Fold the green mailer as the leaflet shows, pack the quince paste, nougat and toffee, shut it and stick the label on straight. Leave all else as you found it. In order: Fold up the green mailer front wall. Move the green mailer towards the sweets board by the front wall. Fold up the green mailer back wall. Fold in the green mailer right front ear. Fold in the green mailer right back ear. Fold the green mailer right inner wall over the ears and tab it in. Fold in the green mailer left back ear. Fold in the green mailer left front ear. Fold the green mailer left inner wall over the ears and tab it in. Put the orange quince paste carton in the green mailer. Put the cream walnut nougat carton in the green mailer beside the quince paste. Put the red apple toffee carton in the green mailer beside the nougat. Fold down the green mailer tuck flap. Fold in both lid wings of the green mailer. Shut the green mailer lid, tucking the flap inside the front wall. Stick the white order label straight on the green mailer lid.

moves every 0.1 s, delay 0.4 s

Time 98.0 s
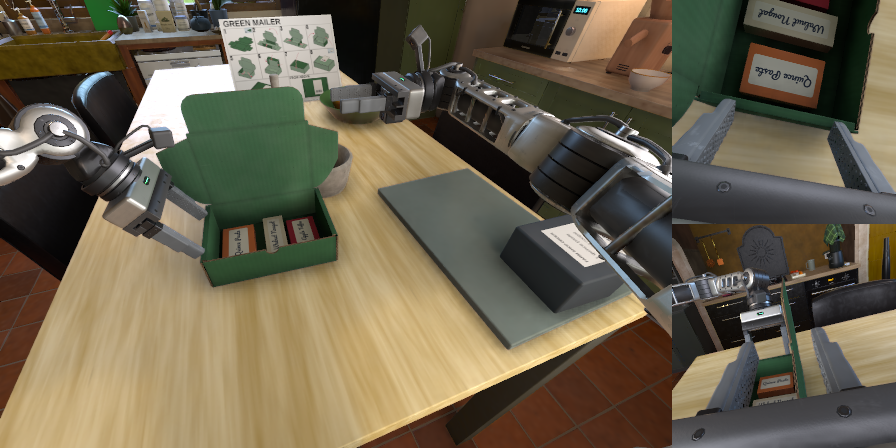C542 R500540372404500472472500596049e570542318 L444583336549586514528500404085e388537262 E485542

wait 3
Re501495501
hold
R500500502e501491501
Re502488500
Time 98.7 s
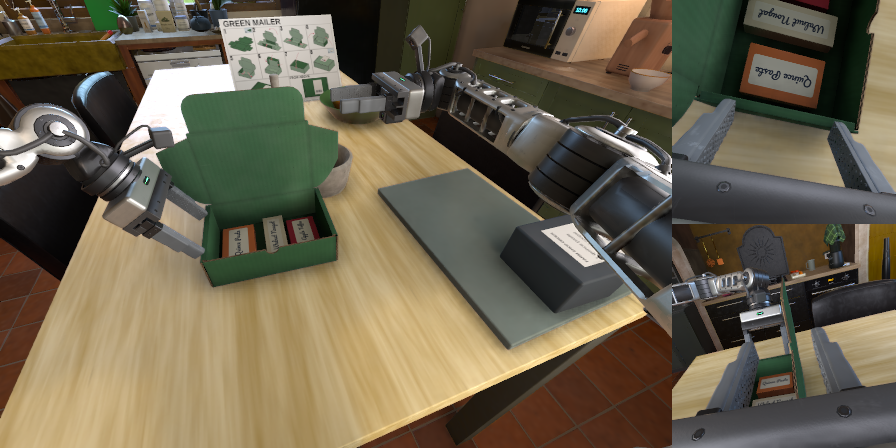C542 R500540373404500472472500596049e570541318 L444583336549586514528500404085e388537262 E485542

hold
Re501491500
Re499488502
Le500499500
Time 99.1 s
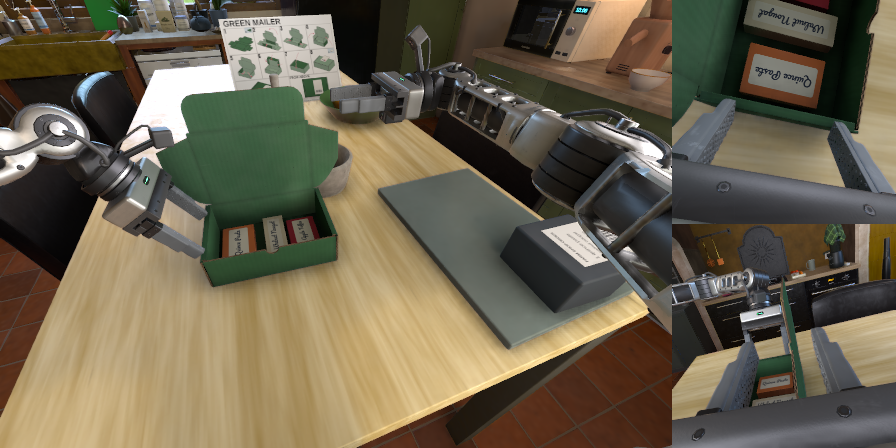C542 R500540373404500472472500596049e570539318 L444583336549586514528500404085e388537262 E485542

Re498491502
hold
hold
hold
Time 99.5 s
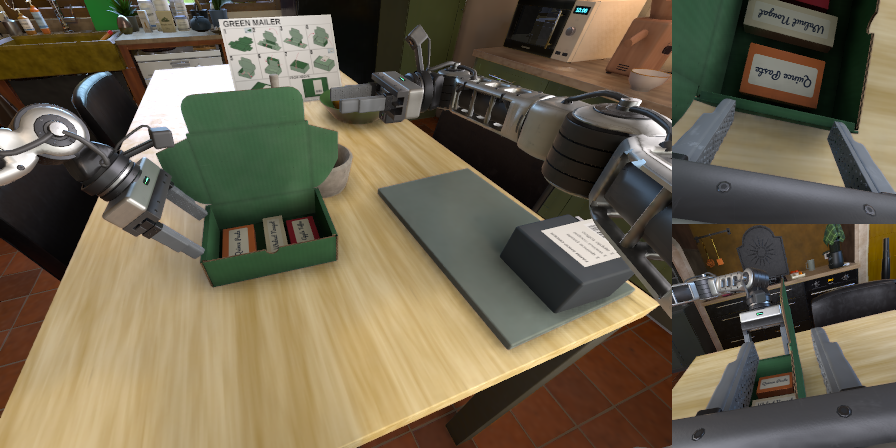C542 R500540373404500472472500596049e570534318 L444583336549586514528500404085e388537262 E485542

R495501500
R489501498
R481501495
R475501493
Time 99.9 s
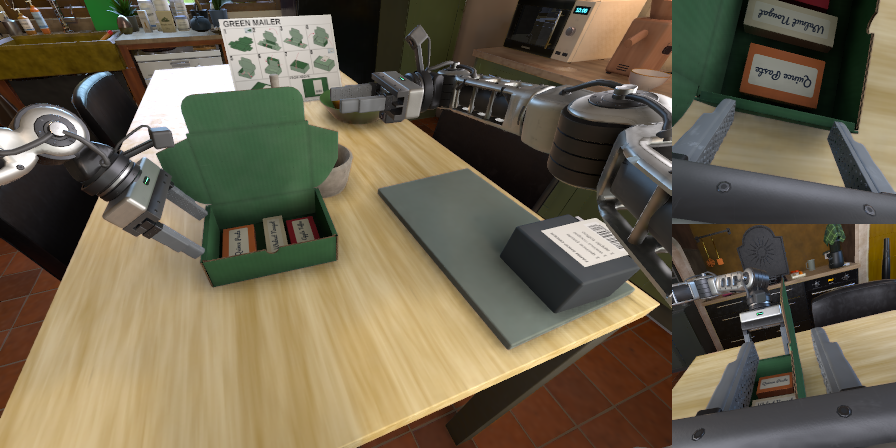C542 R500540373404500472472500596049e570532319 L444583336549586514528500404085e388537262 E485542

R471502492
R471502493
R478502495500501499500
R485501497500501499460
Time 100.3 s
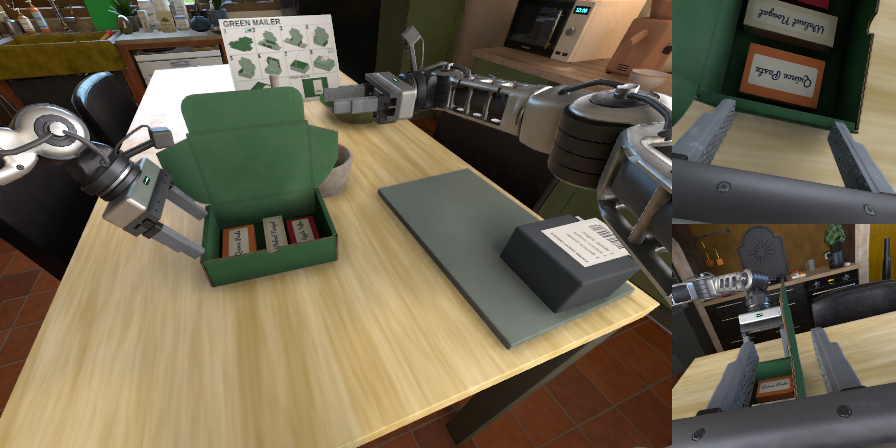C542 R496540371404500472472500596049e570532319 L444583336549586514528500404085e388537262 E485542

R493501499500500500460
R497501500500500500460
R500501501
hold
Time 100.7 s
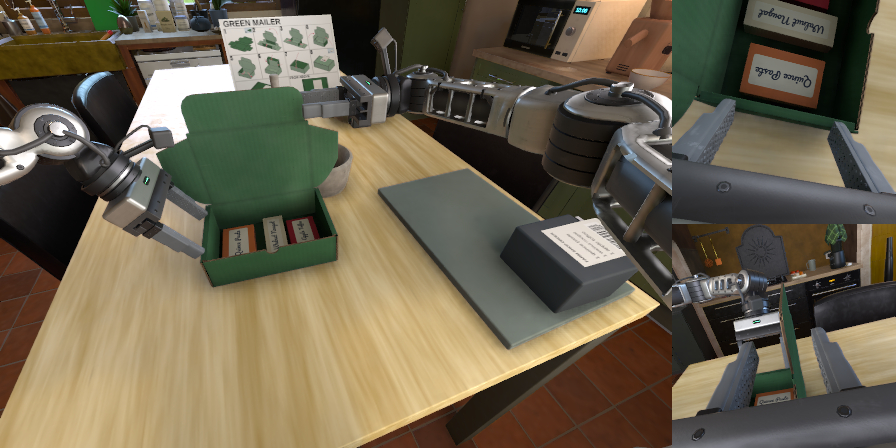C542 R484541368404500473473500596049e569532319 L444583336549586514528500404085e388537262 E485542

hold
R500500501501500501500
R501501500507500502500
R501501498514500504500
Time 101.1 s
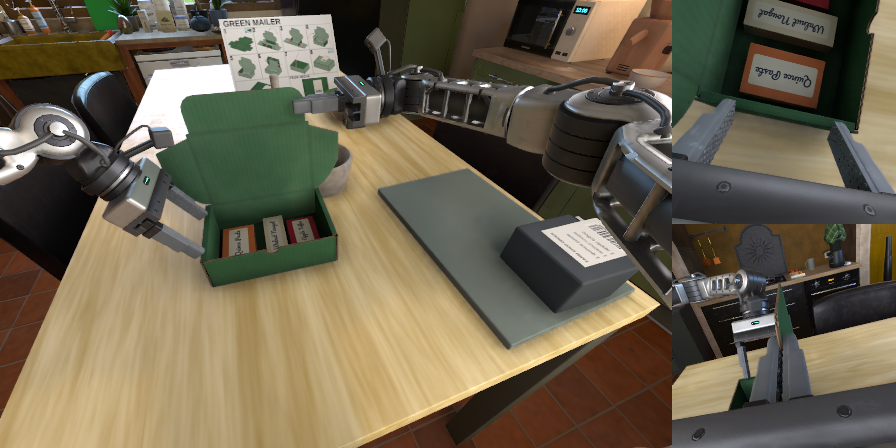C542 R482541367404500473473500596001e568532319 L444583336549586514528500404085e388537262 E485542

R502502496524500507500e509499498
R503503494533500509500
R503505493538500511500
R503507494541500512500
R502508494542500512500
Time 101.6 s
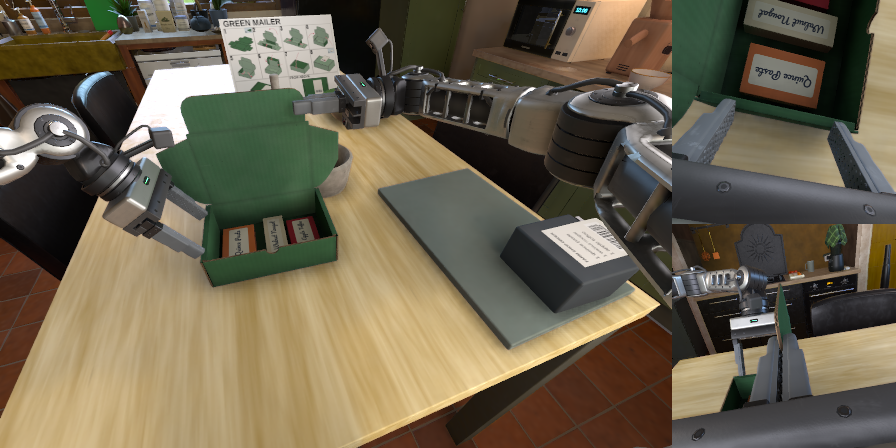C542 R483541367404500473473489596001e569532319 L444583336549586514528500404085e388537262 E485542

R502509495541500511500
R502510496541500511500
R501511498541500511500
R501512500541500511500
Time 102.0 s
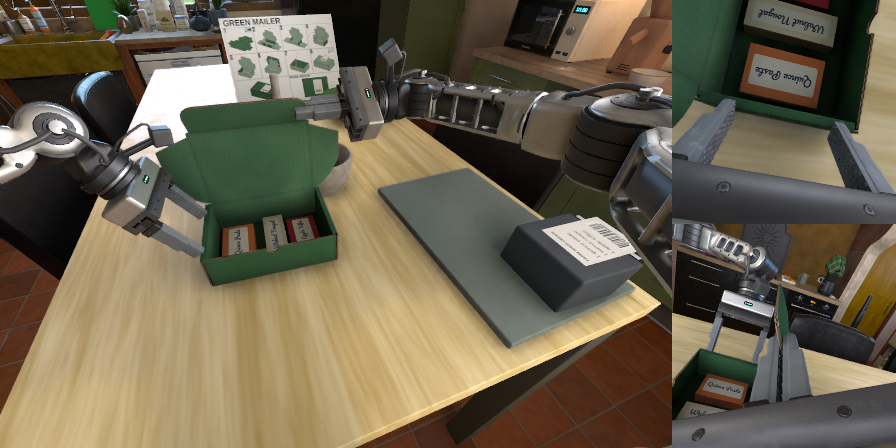C542 R484542363404500473478440577001e574533317 L444583336549586514528500404085e388536263 E485542

R500512501541500511500e499510499
R500512502541500511500e498509499
R500512503540500511500e497509499
R499511504540500511500
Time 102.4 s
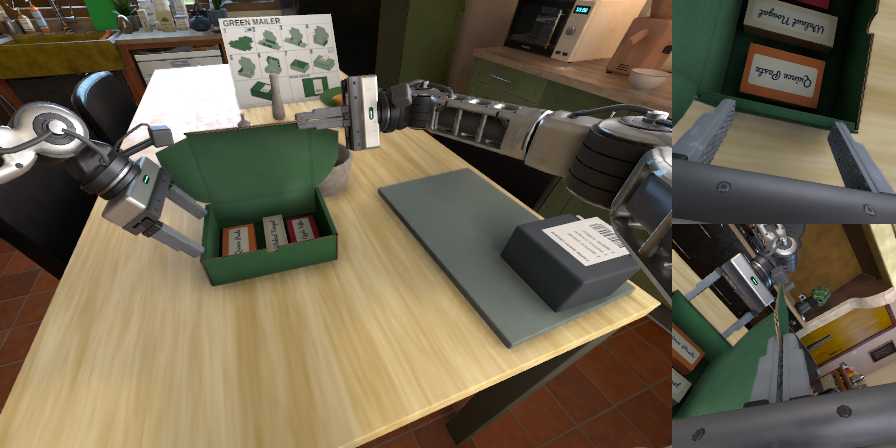C542 R484545361404500473492405529001e577538316 L444583336549586514528500404085e388536263 E485542

R499510506537500510500
R499508505529500508500
R499506504520500505500 L499508499
R500504503511500503500
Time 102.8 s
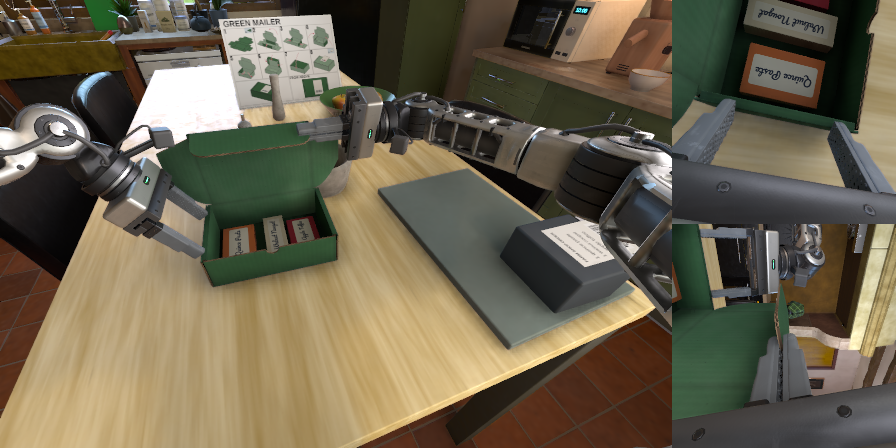C542 R484550361404500473508405471001e576543316 L444583336549586514528500404085e388537263 E485542

R500503502
hold
hold
R500501501493500498500
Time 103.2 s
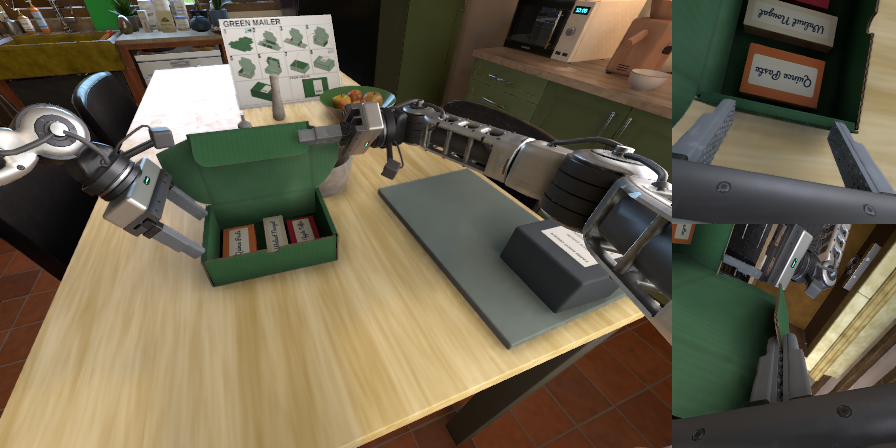C542 R484553362404500473519427434001e574547316 L444583336549586514528500404085e388537262 E485542

R501499500486500495500
R501497499476500493500
R501494498469500491500
R501493498464500489500
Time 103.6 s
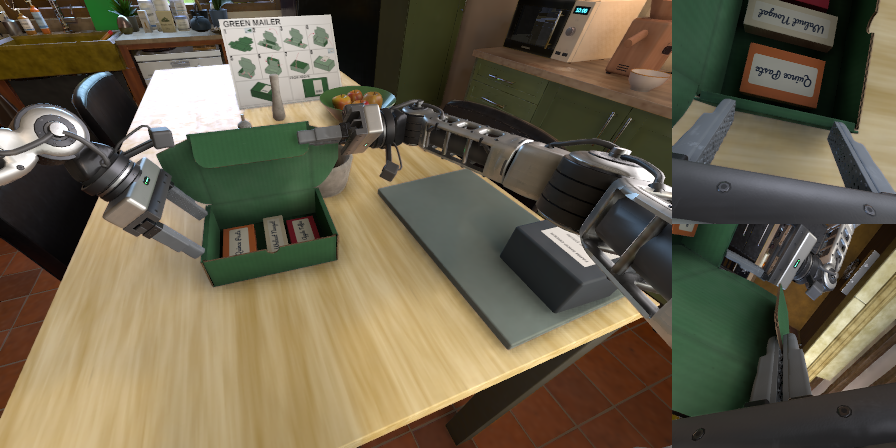C542 R484553362404500473520430431001e573547316 L444583336549586514528500404085e388537262 E485542

R501492498463500489500
R501492499463500489500
R500493500466500490500e503486501
R500495501473500492500
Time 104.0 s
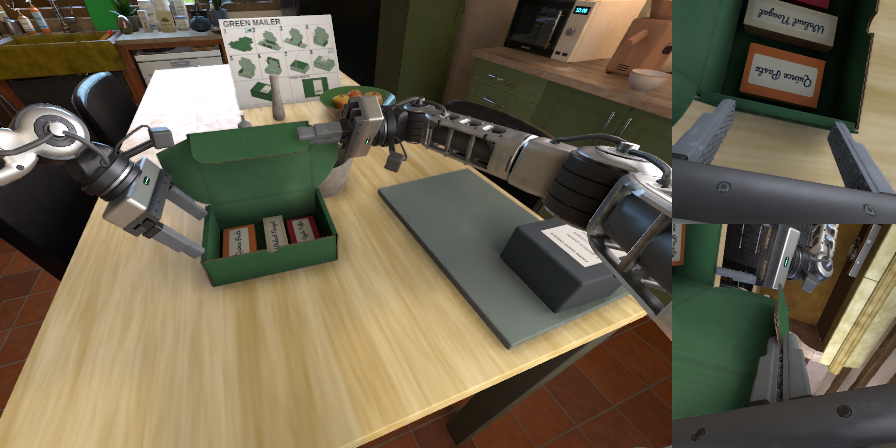C542 R484551362404500473513411456001e575545316 L444583336549586514528500404085e388537262 E485542

R500497501481500494529
R500499501490500497500
hold
hold
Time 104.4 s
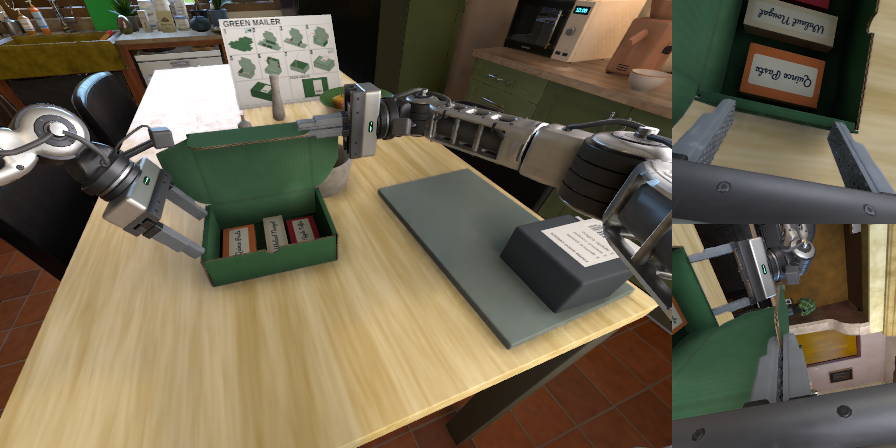C542 R484547361404500473498400507001e577540316 L444583336549586514528500404085e388537262 E485542

R501500501
R509500503
R518500506502500499500 L499507499
R525501509508499498500 L499500499
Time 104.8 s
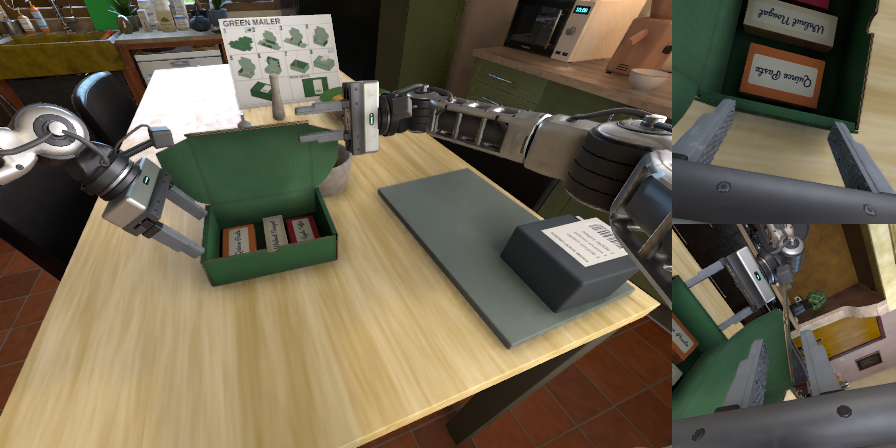C542 R485546361404500473493403525030e577539316 L444583336549586514528500404085e387537262 E485542

R527500510515497496504 L497490500
R520499508524495494500 L492473501500501502500
R511498506531493492500 L485459501500500503489
R506498505535493491500 L478454501499500503500
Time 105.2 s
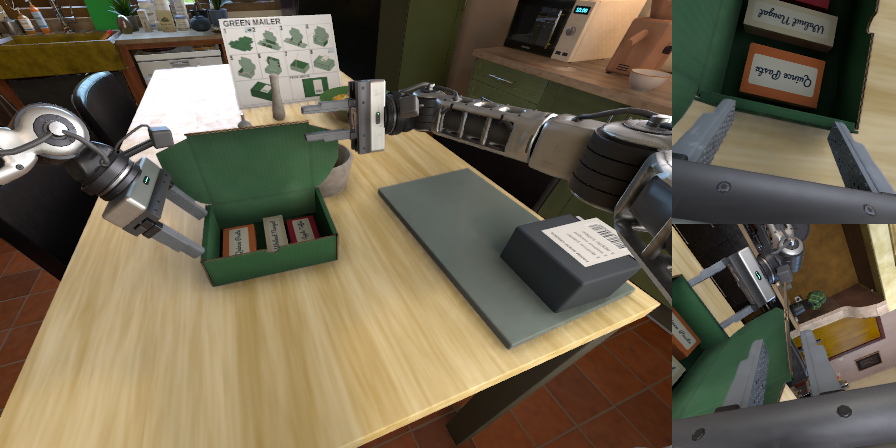C542 R488546362404501473492403523030e579538316 L444583336549586514528500404085e388536262 E485542

R505499506536493491505 L473454503499500503490
R505499507536493491500 L473456506499500503500
R505498508535492490500 L476460512499500504492
R506498508534490490500 L484469523499500504500
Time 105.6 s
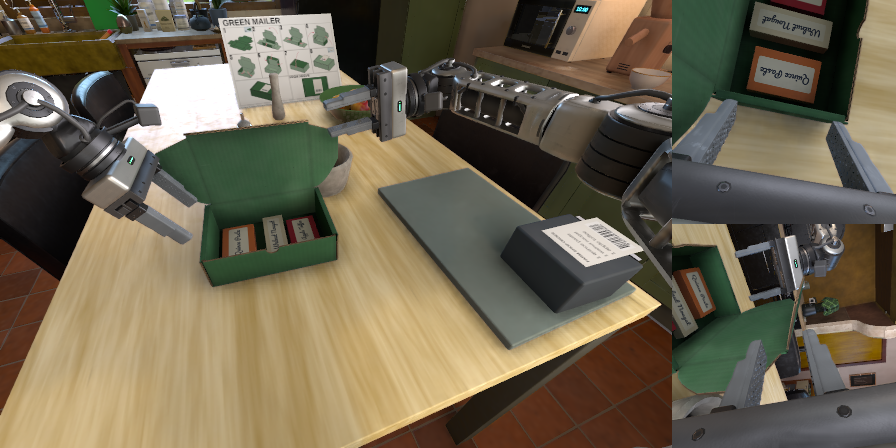C542 R497546365406518470484402491034e578533316 L440573336547587513527500404074e387532262 E485542

R505500506532486490506e494481501 L491477532500500503494
R505503505528481488500 L497487530500500503500
R504504504525477486500 L499493522
R504505504524475485500 L500498512
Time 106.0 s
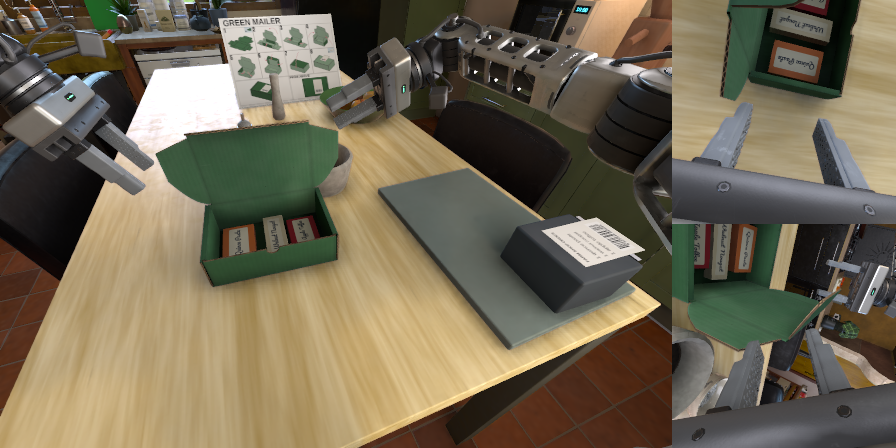C542 R499545368414545477476423441039e578526316 L429554339543590512528500404056e390523264 E485542

R504504504523475485505
R504503505523475485500 L500500501
R504503505522477485500
R504503505517482488500
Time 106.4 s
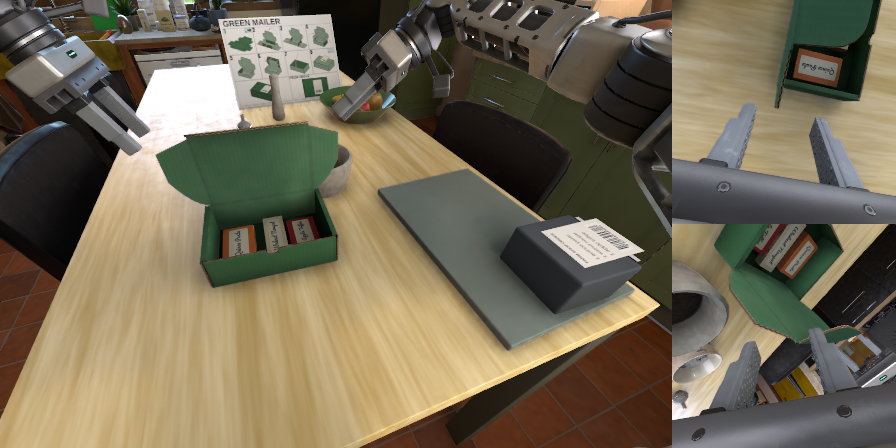C542 R501546370429568480486459410045e571519317 L427548350539591512527500404050e401517274 E485542

R502502503511487492500
R501501502506494496500
R500500501502498499500
hold
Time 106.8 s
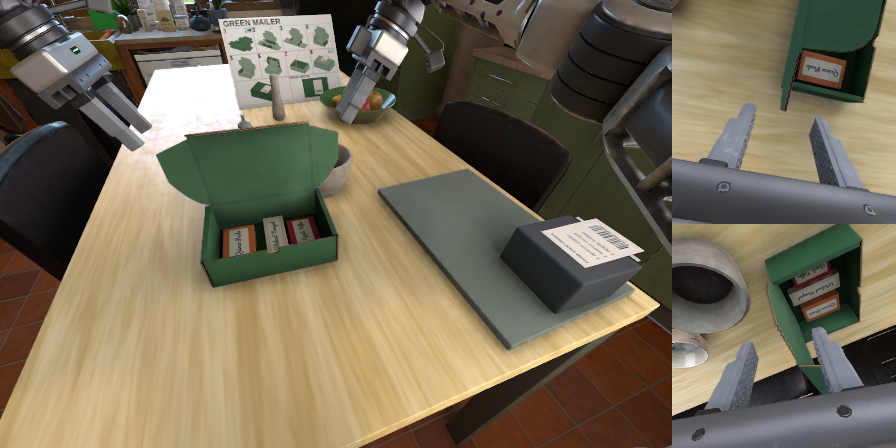C542 R503547372453587485516492402050e562513317 L427547351539591512528501404050e403517275 E485542

hold
hold
hold
R500500499
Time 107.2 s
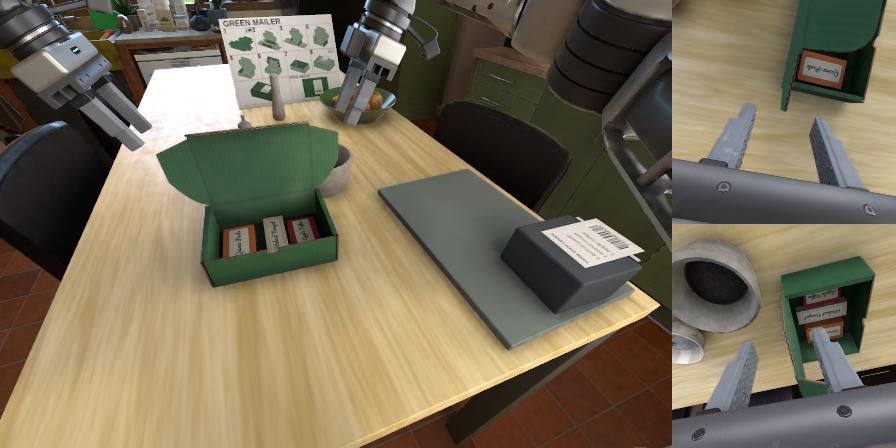C542 R504548373461592490527501404050e560511317 L427547351539591512528501404050e403517275 E485542

hold
R500500499
hold
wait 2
R498505499 L502506500500501500500
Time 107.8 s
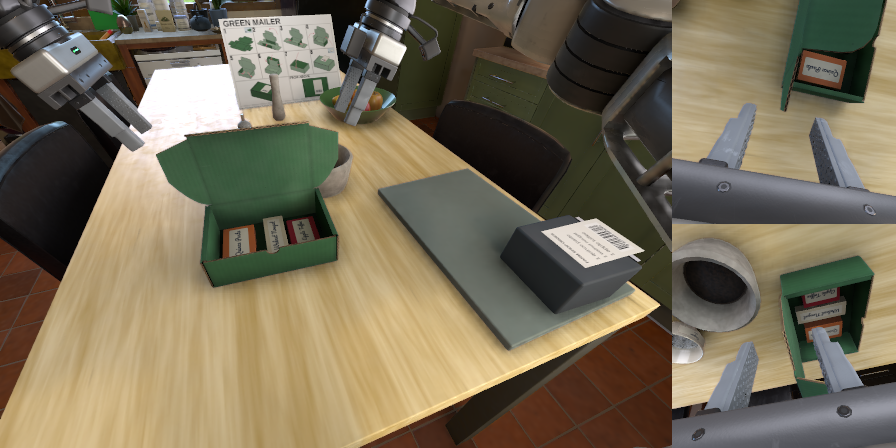C542 R504548373461592489527500404050e560511317 L427548351539591512528501404050e403517275 E485542

R495512497501500500500 L505512500501501501500
R492520496502500501500 L508520501501502501500
R490524495502500501500 L510524501502502501500
R491522496 L509522501502502500500
R493516497501500500460 L506515500502501500460
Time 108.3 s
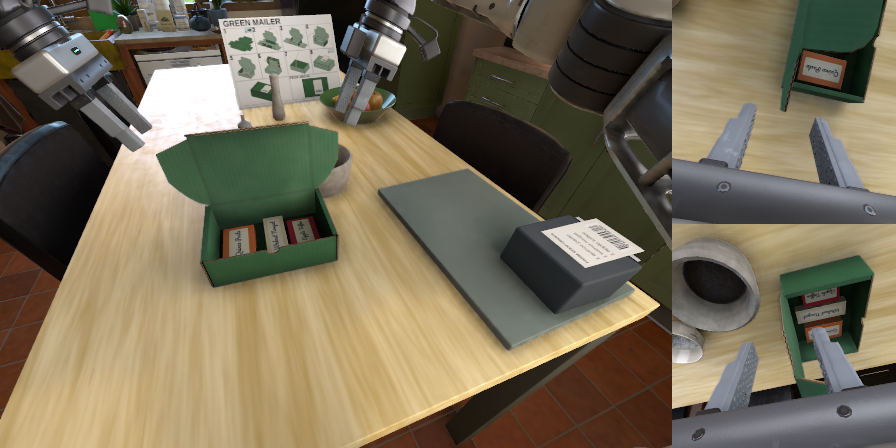C542 R503548373461591490527501404050e560512317 L427548351539591512527501404050e403518275 E485542

R496507498501500500460 L503507500501501500460
R499502499501500500462 L501502500500500500471
R500500500500500500500
R500500500500501500500
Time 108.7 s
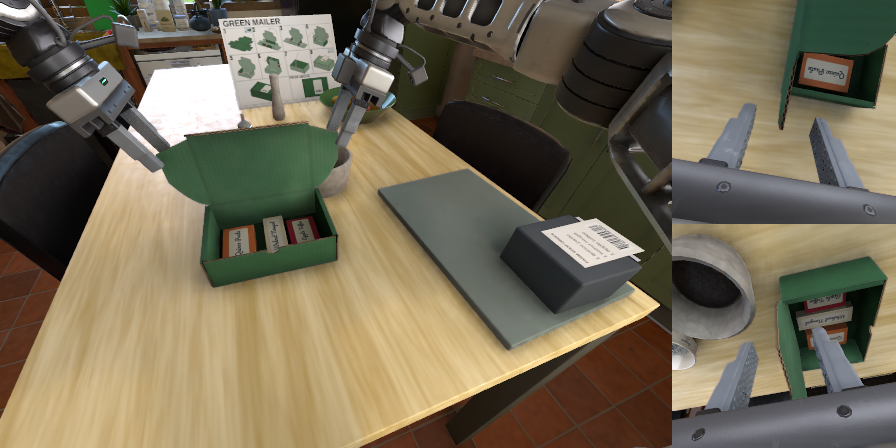C542 R500557371460591491527503404050e564515318 L431557352538591513525503403050e400522274 E485542

R500500498500505501500e507495498 L501500498500495500500
R500501496501511501500 L503501496501488500500
R500501492501520502500 L505501492502480499500e479498480
R499501489501527502500 L507501490502473499500
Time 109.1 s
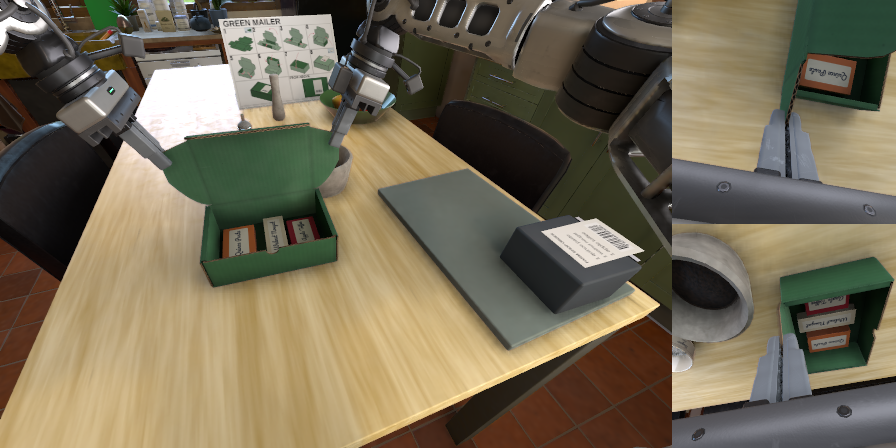C542 R499559370460591492527504404001e564516318 L432559352538591514524504403001e400523274 E485542

R498501487501531503500 L508501489502468498500
R497501487501532503500 L509502490502467498500
R496502487501533503500 L510502491502466498500
R495502487501533503500 L511502492502466497500
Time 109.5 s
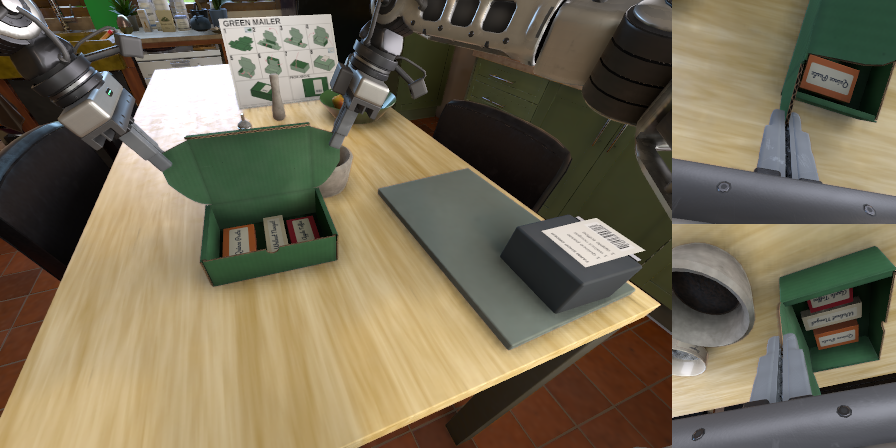C542 R499559369459591500511505401001e571513316 L432559350536591521540506409001e395523270 E485542

R494502488501532503500 L512502493502466497500
R493502489500532503500e490478495 L512502494502467497500
R491502490500533504500 L512502496502467497500
R491502491501533504500 L513502498503467496500
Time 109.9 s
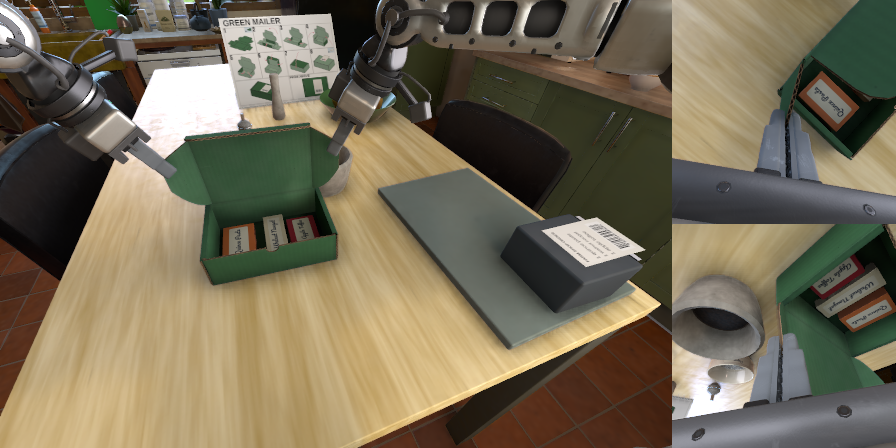C542 R499559363460589521465507407001e580508311 L435559346523589539578507438001e388520262 E485542

R491502492502531504500 L513502498504468496500
R492503492503529505500 L512503497505470497500
R495507490509522506500 L510507493511478499500
R500511486516514507500 L508512489517486502500
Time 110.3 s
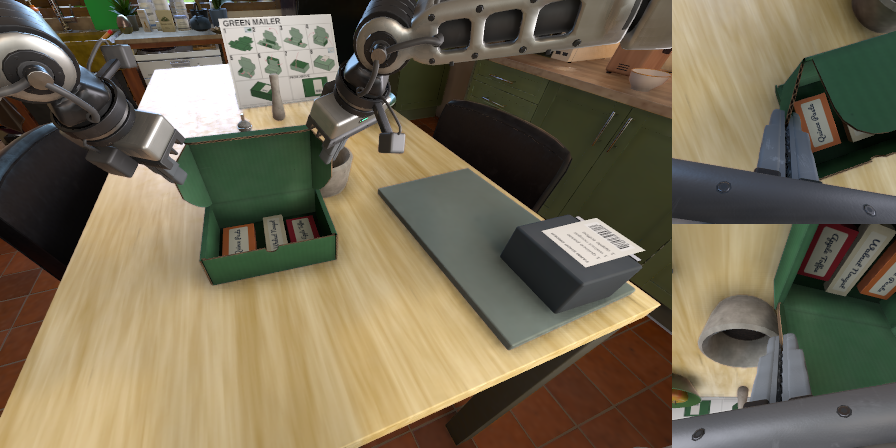C542 R496560359470587540425505434001e578499309 L440560343504587550598505482001e389517262 E485542

R504516484521507507500 L505516485522493505500e499508501
R505520485524503507500 L504519484525497507500e498513502
R505522486526501507500 L503521485526499507500e502521506
R504521488524501507500 L503521488524500507500e505521510
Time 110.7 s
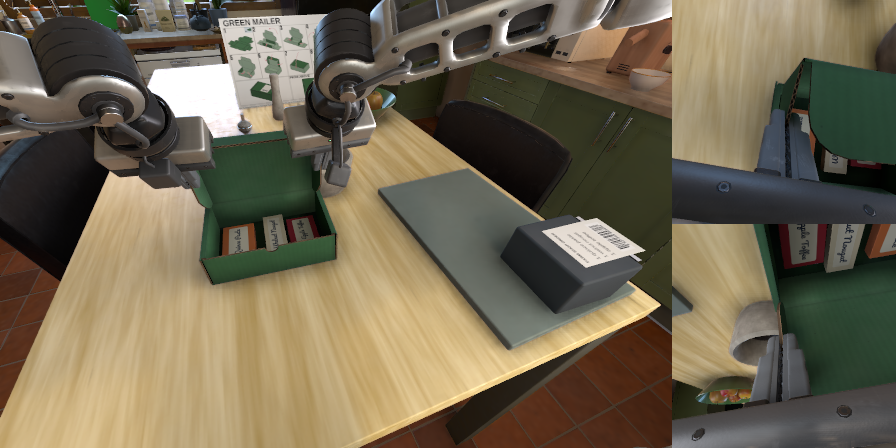C542 R493562354482581556405501469001e569493308 L445561341485581557597501524001e395515268 E485542

R503517491518501506500 L503517491518500505500e515503514
R502512495512500504500 L502511494512500503500e529471518
R501506498506500502500 L501505497506499502500e525467514
L500501500e513483506
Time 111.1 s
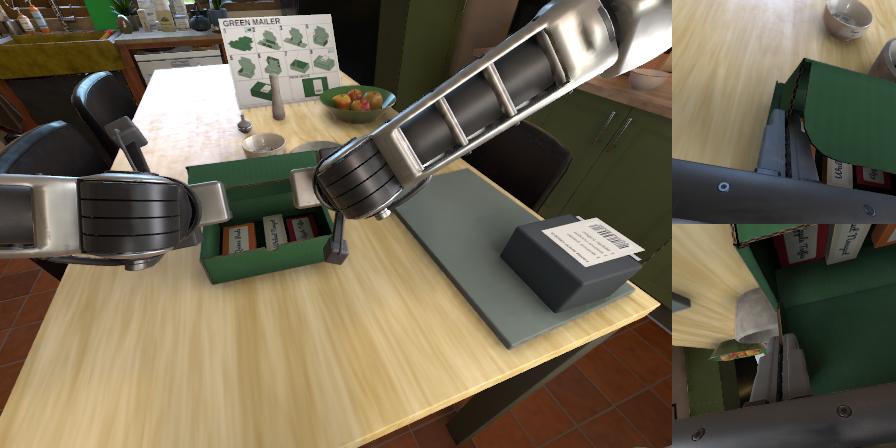C542 R494568348478554581404500473001e565498311 L448568335476554581596499529001e394521269 E485542

hold
hold
L499500501500500500500
hold
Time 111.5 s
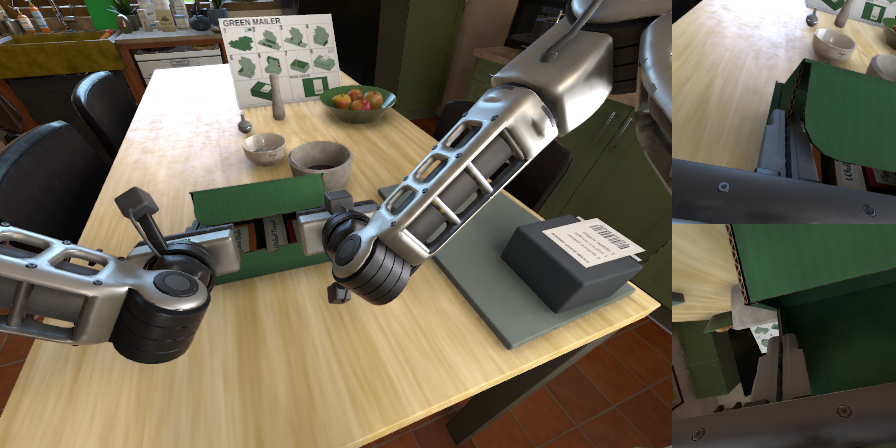C542 R495574345475534590404499473001e558506316 L449574331473534590596499529001e403515275 E485542

R500501500500500500512
hold
L500500500
hold
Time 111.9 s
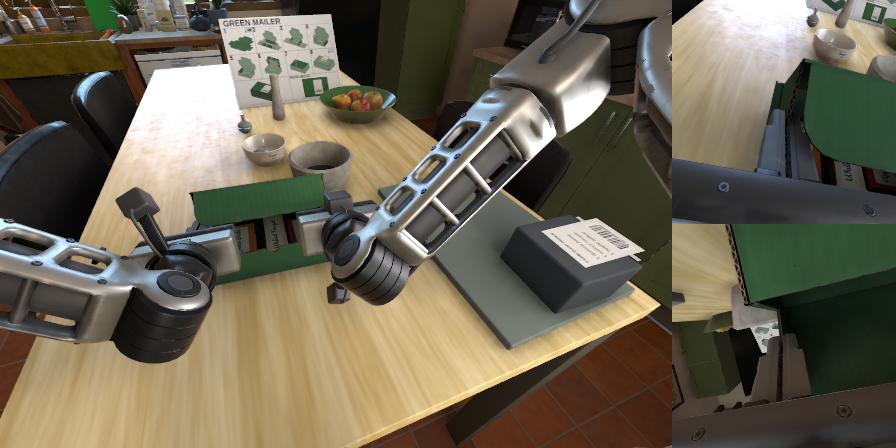C542 R495574345475534590404499474001e558506316 L449574332473534590596499529001e404515276 E485542

R501498496498500500500
R504496488493500499500
R507496482487500496500
R510497479480500494500e520476487
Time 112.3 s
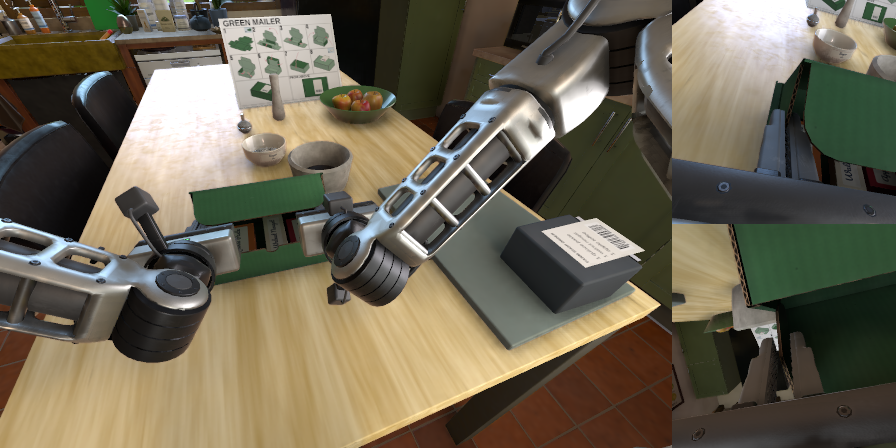C542 R495574345475534590404499474013e558507316 L448574332473534590596499529001e404515275 E485542

R516498485477499491500e533479484
R522497495477497489500e546491484
R521494502483491485507e542495484
R513488504492482480500e527494487
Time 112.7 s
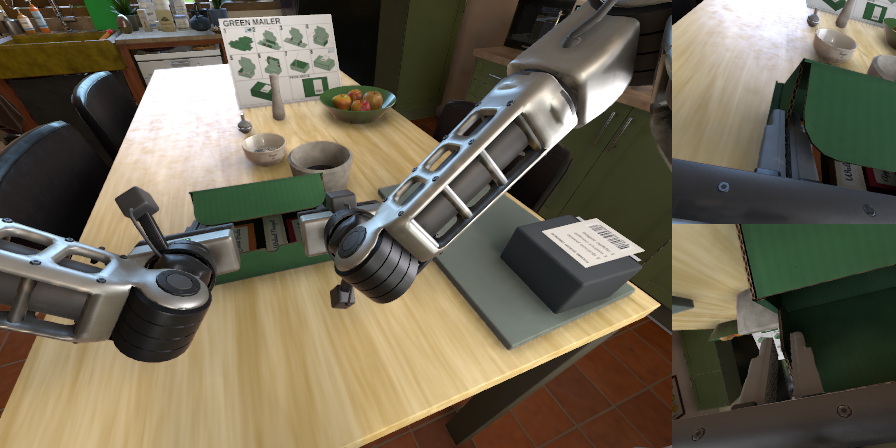C542 R497573341476544587404499474013e562503314 L449574332473534590596499529001e404515275 E485542

R505483503500476476510e514492490
R501481502505473475500e505487490
R499481502506471475509e500482489
R497482502506470475500e498480488
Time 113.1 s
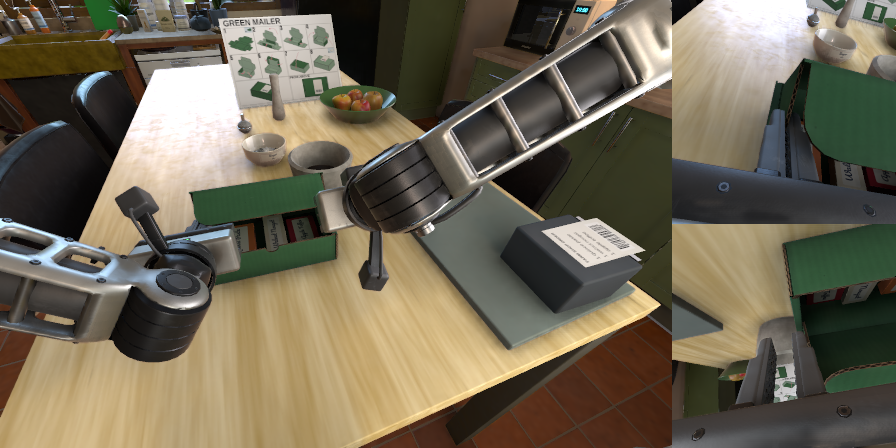C542 R504571337481571568406506468020e577497308 L448574332473534590596499529001e404514275 E485542

R493485502501471477506
R487489502494472479500
R480492502486473480500
R475496502480474482500
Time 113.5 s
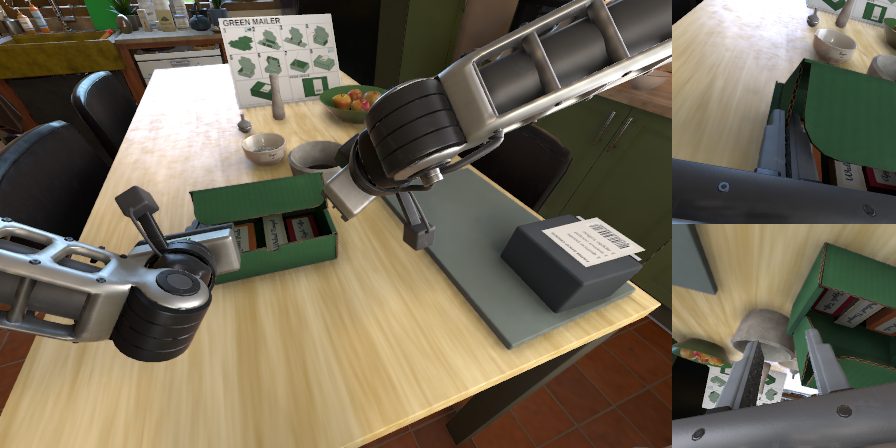C542 R506563338482575564432538437039e581492303 L449574332473534590596499529001e404514275 E485542

R472498501476474483500
R473498500476475483500
R475500499479478485500
R477505498484483489500
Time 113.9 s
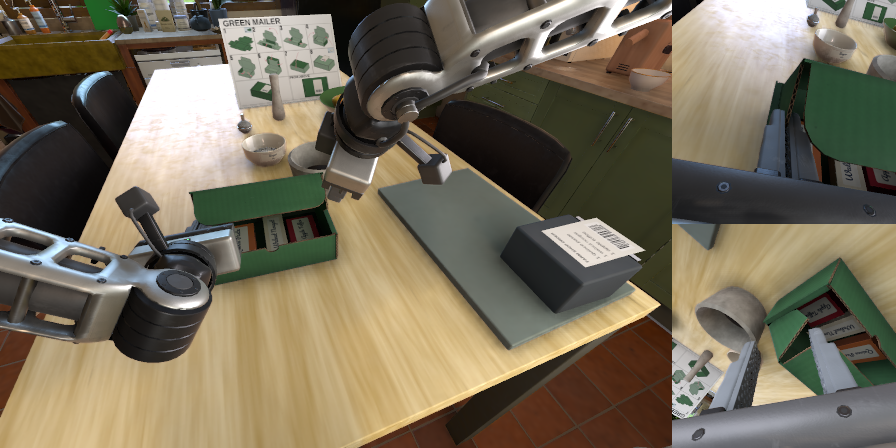C542 R500558339483585551477546415045e577487301 L449574332473534590596499529001e404515276 E485542

R482508498490490494500
R488509499496496498500
R493507499 L500500500500500499512
hold
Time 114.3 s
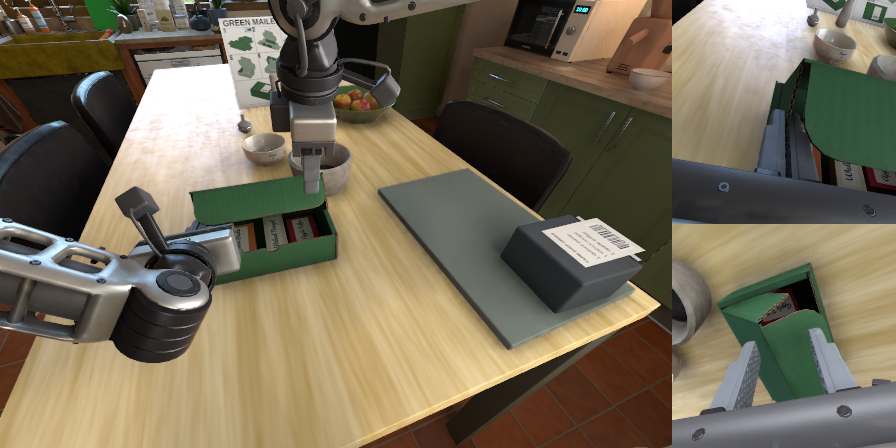C542 R489557339494599515517516403045e560492309 L449574331473534590596499529001e404514276 E485542

hold
R500501500500500500500
L501499497498500500500
L503498490495500499500
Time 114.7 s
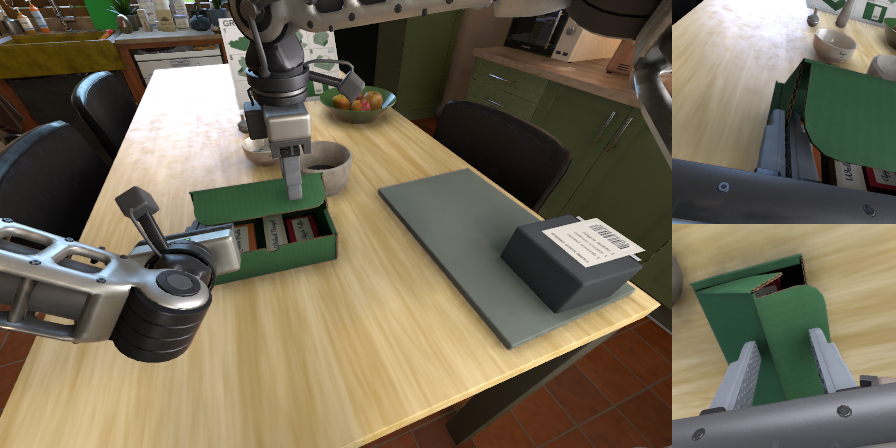C542 R483561339499600505527506404045e551496311 L449574332473535590596499529007e404514275 E485542

L504496483489500497500
L504496478483500495500
L497497479479501495500
L486501484476503495500e475481468
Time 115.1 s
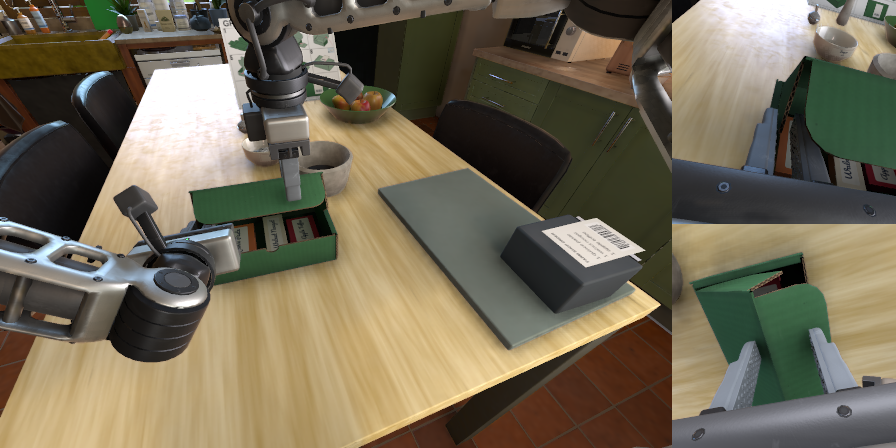C542 R483561339498600506527506404045e551496311 L449574331473536589596499529013e403514275 E485542

L479502491477508497506e470485461
L478502498481516500500e470492459
R500500500 L480502503485525503512
L484502506489531506500
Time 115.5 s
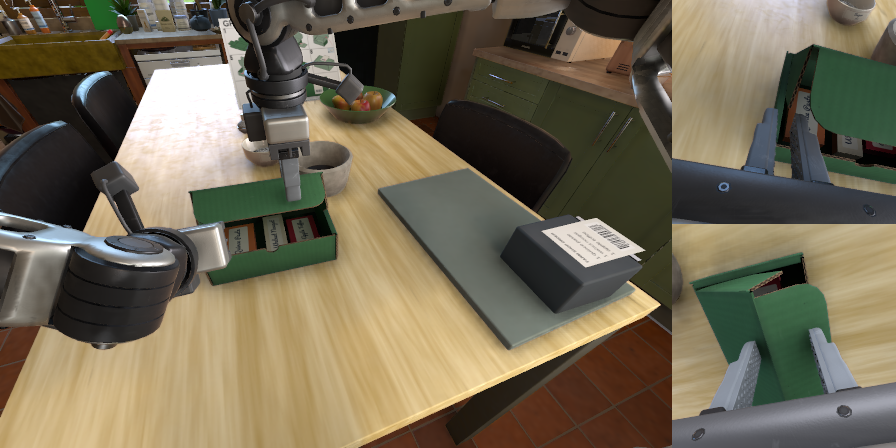C542 R483561339498600506527506404045e551496311 L449572322477560577596501528013e398509269 E485542

L487502507491533507512
L488502507492534507500
L490502507493534506512e495499488
L493502508494534504500e496506496
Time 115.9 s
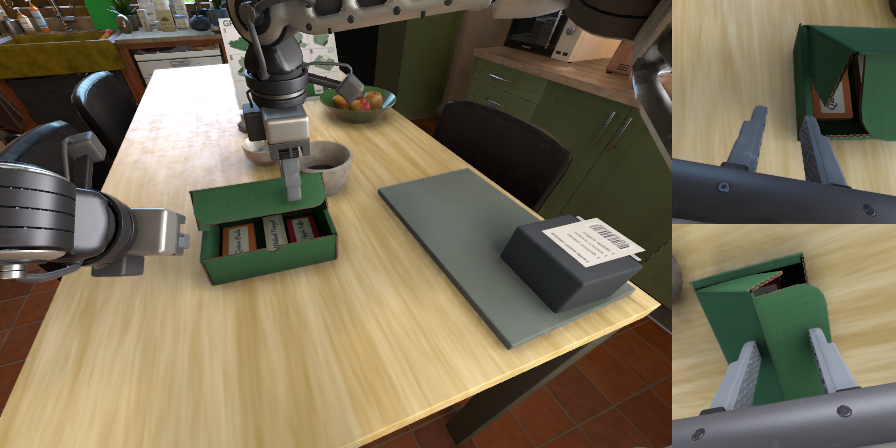C542 R483561339499600506527506404045e551496311 L440573322495578562600506501031e387505253 E485542

L498504511494534503511e496517506
L505507514494534500500
L511509516494535498511
L514509517495535496500
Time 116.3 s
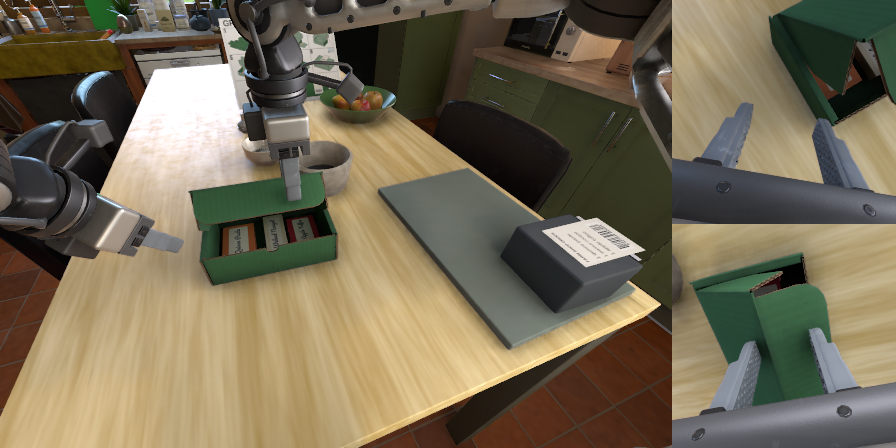C542 R483561339499600506527506404045e551496311 L435574325515585551587512453055e382505245 E485542

L514508515496531495508
L511506511497523496500
L507503507499515498500
L503501503500507499500
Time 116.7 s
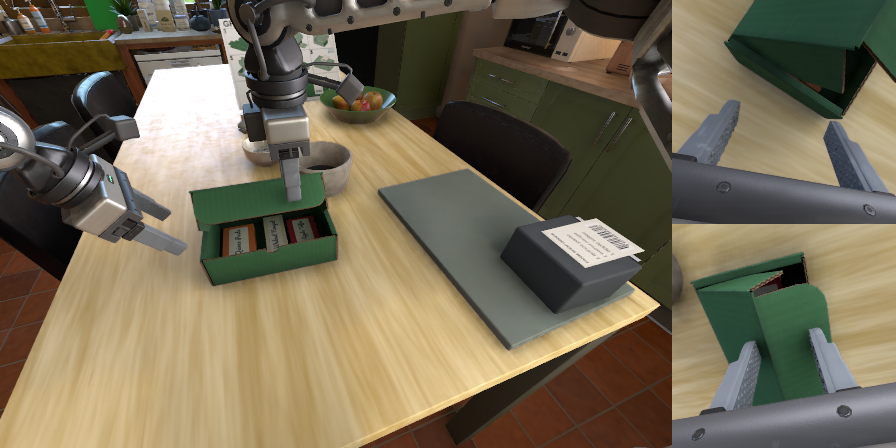C542 R483561339498600506527506404045e551496311 L437577331537588530554506416077e382513251 E485542

hold
hold
R500502500502500500500 L502503501
R500504500504500501500 L504505501
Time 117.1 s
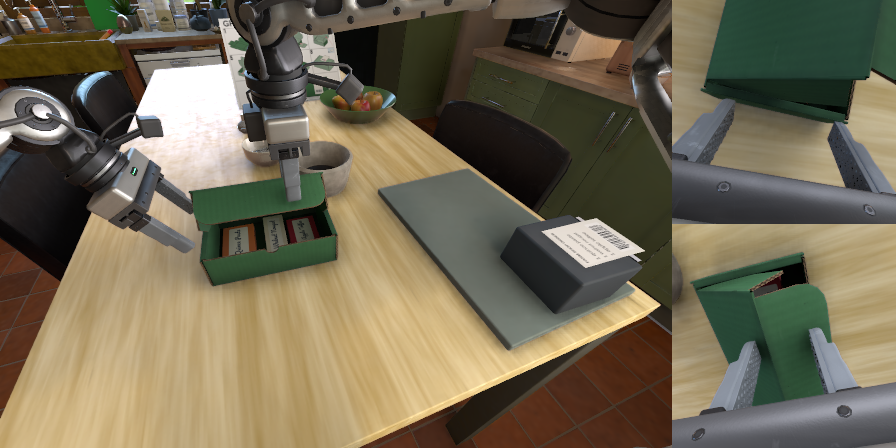C542 R483561339498600506527506404045e551496311 L441579335548587514528500404085e388520261 E485542

R501506500507500502500 L505509500
R501508500509500503500 L505511499
R501511500512500503500 L503512500
R501512500515500503500 L501510501
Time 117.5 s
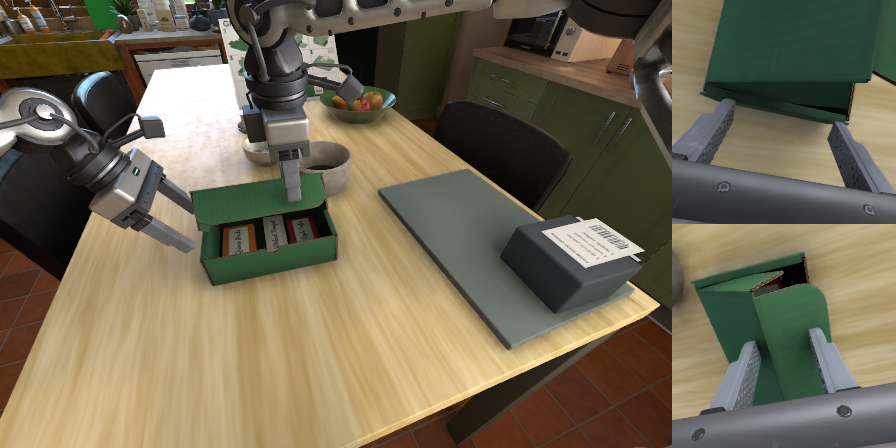C542 R483561339498600508527508404045e551496311 L442580336548587514527500404085e388521262 E485542

R501514499515500504500 L500508500
R500515501514500504500
R499514504508500503500
R498513506503500501500
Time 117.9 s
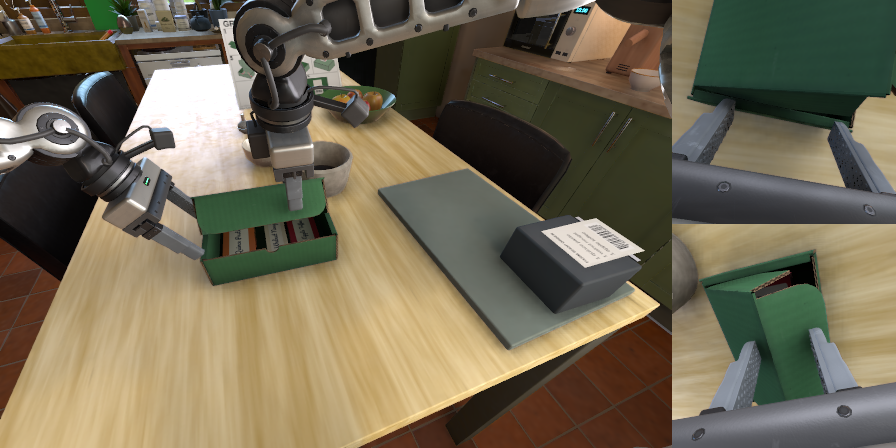C542 R483565338494597523526524406045e554494310 L444583336548586514527500404086e389522263 E485542

R498513507501500500500e494503501
R499513506503500500500
R500513503507500501500
R500514499510500503500
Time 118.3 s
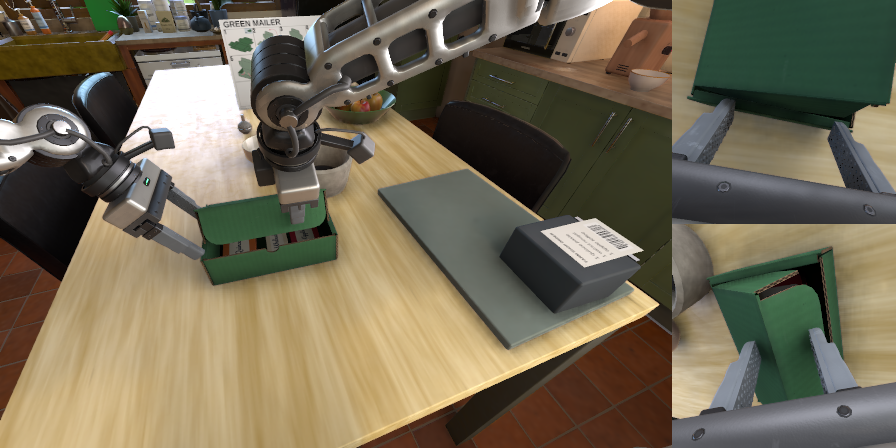C542 R483570339489592538525540412046e555491309 L444583336549586514527500404086e388523263 E485542

R500512497
R499510496500500500506
R498509496489500497500
R497508495480500495500
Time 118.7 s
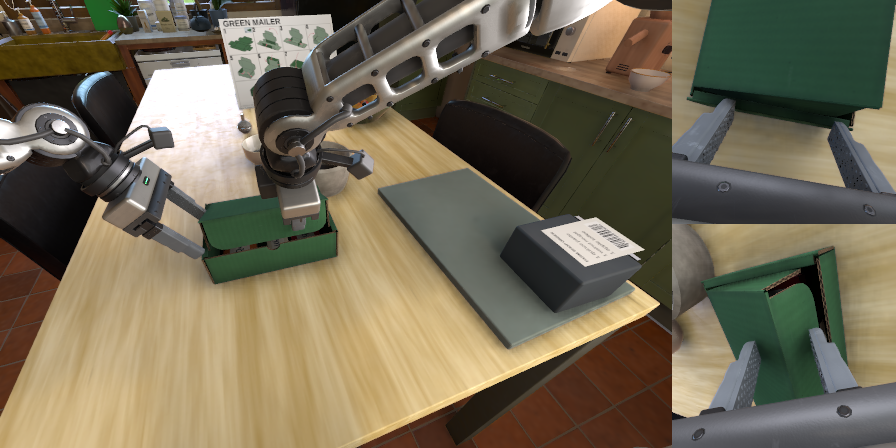C542 R483575340488589545524546415046e553491309 L444583336549586515527501404085e388523263 E485542

R497507495477500494500
R498507495478500494512
R499507497480500495500
R500508497482500496500
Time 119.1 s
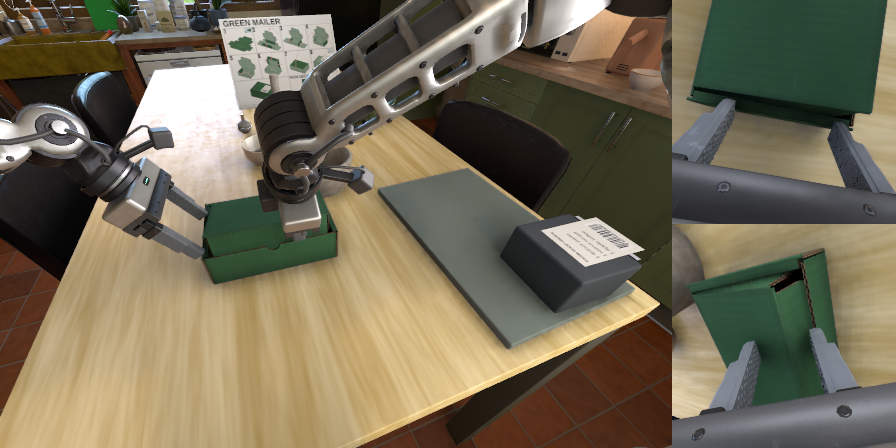C542 R483578338489591540524542412045e552492310 L444583336549586515527501404085e388523263 E485542

R500509497486499496500
R500509497490499497500
R500507498 L499508499
R500506499
